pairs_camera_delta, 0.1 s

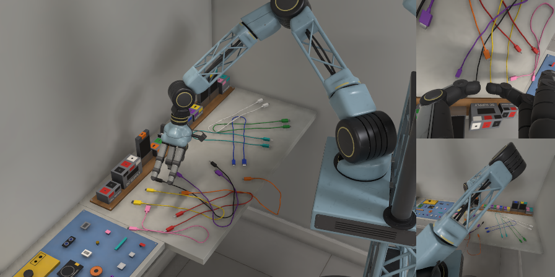R -118 100 2110, -10 89 44, -33 38 -86, 9, tips 0 -22 156, 30 118 163, 0 11 156, -30 118 163. Base. Camera 2290, -2 -79 -61

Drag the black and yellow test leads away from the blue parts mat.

position x=-52 y=+25 z=+0 rotation rx=+3.5 ry=-0.6 rz=-1.7 grip=+4 thumb thumb_x=+0 thumb_y=+0 thumb_z=+1 index index_x=+0 index_y=+6 index_z=-6 middle middle_x=+0 middle_y=+3 middle_z=+3 ring ring_x=+0 ring_y=+6 ring_z=-6 | base forward=+0 left=+0 turn_left=+0.0
